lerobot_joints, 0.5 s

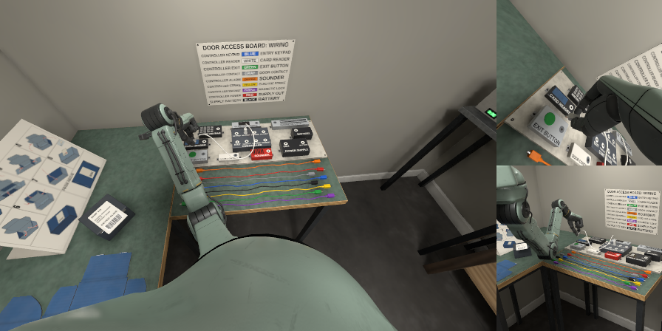R joints -44 36 96 -26 -98 7, 609 388 981, 11 -24 -97, 94 35 2, 0, tips 20 43 149, 23 70 150, 8 54 75, -14 52 67. Torso joints 596. Base. Head 14 53. Camera 102 17 1568, 58 14 -80, 23 -97 0
{"j1.pos": -44.0, "j2.pos": 36.0, "j3.pos": 96.1, "j4.pos": -26.2, "j5.pos": -98.5, "j6.pos": 6.5, "grip.pos": 0, "thumb_x.pos": 20.1, "thumb_y.pos": 43.1, "thumb_z.pos": 148.6, "index_x.pos": 23.1, "index_y.pos": 69.8, "index_z.pos": 150.2, "middle_x.pos": 8.0, "middle_y.pos": 54.4, "middle_z.pos": 75.5, "ring_x.pos": -13.6, "ring_y.pos": 51.6, "ring_z.pos": 67.1, "t1.pos": 595.7, "forward.pos": 0.0, "left.pos": 0.0, "turn_left.pos": 0.0, "pan.pos": 13.5, "tilt.pos": 53.0}

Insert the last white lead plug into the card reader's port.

{"j1.pos": -47.3, "j2.pos": 42.5, "j3.pos": 77.3, "j4.pos": -43.9, "j5.pos": -88.9, "j6.pos": -0.1, "grip.pos": 0, "thumb_x.pos": 22.8, "thumb_y.pos": 62.1, "thumb_z.pos": 141.8, "index_x.pos": 25.3, "index_y.pos": 50.5, "index_z.pos": 142.4, "middle_x.pos": 7.9, "middle_y.pos": 54.2, "middle_z.pos": 75.7, "ring_x.pos": -13.6, "ring_y.pos": 51.2, "ring_z.pos": 67.0, "t1.pos": 595.7, "forward.pos": 0.2, "left.pos": 0.0, "turn_left.pos": 0.0, "pan.pos": 13.4, "tilt.pos": 53.1}
